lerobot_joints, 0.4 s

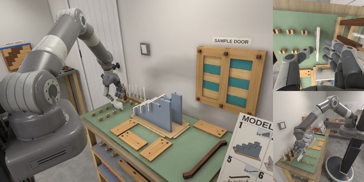R joints -54 60 -2 72 -15 51 30, 497 535 113, 9 2 -100, 98 18 9, 31, tips 0 -28 176, 30 26 178, 0 26 178, -30 26 178. Torso joints 881. Base. Camera 93 -557 647, 43 81 -41, 86 -50 -11
{"j1.pos": -53.6, "j2.pos": 60.1, "j3.pos": -2.4, "j4.pos": 72.5, "j5.pos": -15.5, "j6.pos": 50.8, "j7.pos": 30.2, "grip.pos": 21, "thumb_x.pos": 0.0, "thumb_y.pos": -28.3, "thumb_z.pos": 175.9, "index_x.pos": 30.3, "index_y.pos": 26.4, "index_z.pos": 178.0, "middle_x.pos": 0.0, "middle_y.pos": 26.4, "middle_z.pos": 178.1, "ring_x.pos": -30.3, "ring_y.pos": 26.4, "ring_z.pos": 178.1, "t1.pos": 880.6, "forward.pos": 0.0, "left.pos": 0.0, "turn_left.pos": 0.0}

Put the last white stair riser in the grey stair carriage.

{"j1.pos": -53.7, "j2.pos": 61.2, "j3.pos": -2.5, "j4.pos": 72.5, "j5.pos": -15.2, "j6.pos": 49.2, "j7.pos": 30.9, "grip.pos": 13, "thumb_x.pos": 0.0, "thumb_y.pos": -21.9, "thumb_z.pos": 175.9, "index_x.pos": 30.3, "index_y.pos": 19.8, "index_z.pos": 178.0, "middle_x.pos": 0.0, "middle_y.pos": 19.8, "middle_z.pos": 178.1, "ring_x.pos": -30.3, "ring_y.pos": 19.8, "ring_z.pos": 178.1, "t1.pos": 880.6, "forward.pos": 0.0, "left.pos": 0.0, "turn_left.pos": 0.0}
